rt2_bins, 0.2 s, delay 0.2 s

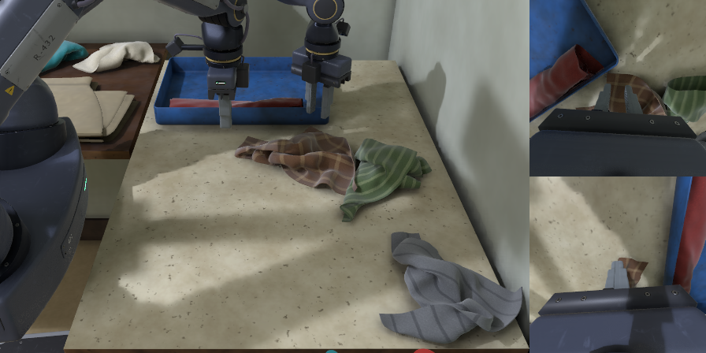R 427 194 85, -1 0 -100, 15 99 -1, 0. L 620 258 62, 0 0 -100, 71 -70 0, 25. Base. Camera 398 -712 611, 9 80 -59, 99 -11 0

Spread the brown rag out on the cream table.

0 128 128 128 128 128 128 249 126 128 122 128 128 128 188 128 128 128
